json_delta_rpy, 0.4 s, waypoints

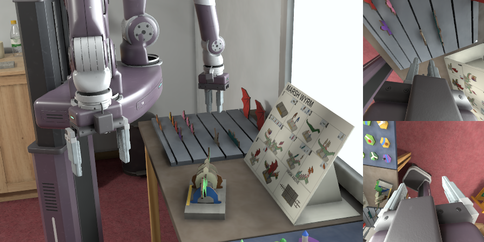R 166 -439 288, 0 0 -100, -71 -71 0, 94. L 271 309 149, 1 0 -100, 99 -16 1, 26. Base. Camera 553 -1306 719, -23 91 -35, 97 23 -4

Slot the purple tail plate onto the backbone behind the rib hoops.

{"right": {"position": {"x": -0.4, "y": 0.0, "z": 0.1}, "rotation": {"roll": -0.1, "pitch": 0.0, "yaw": 0.0}}, "left": {"position": {"x": -104.4, "y": 58.5, "z": -19.1}, "rotation": {"roll": 0.5, "pitch": 0.2, "yaw": 26.2}}, "base": {"forward": -0.2, "left": -0.1, "turn_left": 0.0}}
